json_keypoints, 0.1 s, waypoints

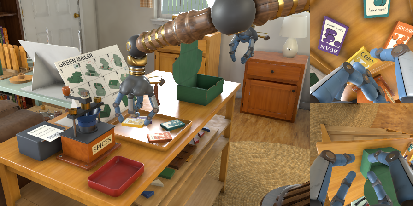R 555 -270 168, 9 49 -87, 62 66 43, 50, tips 0 -35 179, 35 0 179, 0 35 179, -34 0 178. L 743 474 53, -1 10 -99, -98 -22 -1, 81, tips 0 43 177, -25 0 113, 1 -57 181, 14 0 153. Base. Camera 165 1340 537, 46 -81 -37, -87 -50 0
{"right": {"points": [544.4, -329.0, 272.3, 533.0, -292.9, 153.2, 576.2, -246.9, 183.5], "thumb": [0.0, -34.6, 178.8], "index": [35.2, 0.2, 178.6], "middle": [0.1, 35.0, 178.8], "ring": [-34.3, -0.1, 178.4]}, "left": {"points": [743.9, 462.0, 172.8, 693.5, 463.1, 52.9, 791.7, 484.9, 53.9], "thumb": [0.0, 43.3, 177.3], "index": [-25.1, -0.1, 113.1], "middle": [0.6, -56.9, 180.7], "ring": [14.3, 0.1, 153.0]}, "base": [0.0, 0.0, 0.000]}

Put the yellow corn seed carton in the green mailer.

{"right": {"points": [543.5, -327.8, 273.2, 531.7, -292.6, 153.8, 575.3, -246.3, 183.8], "thumb": [0.0, -33.6, 178.1], "index": [35.8, 0.2, 179.1], "middle": [0.1, 36.2, 179.2], "ring": [-34.3, 0.1, 178.8]}, "left": {"points": [726.7, 413.6, 200.3, 686.3, 429.4, 80.3, 772.3, 421.8, 81.5], "thumb": [0.0, 36.3, 174.9], "index": [-25.5, -0.1, 113.4], "middle": [0.6, -47.6, 179.0], "ring": [16.1, 0.1, 151.4]}, "base": [-0.1, 0.0, 0.000]}
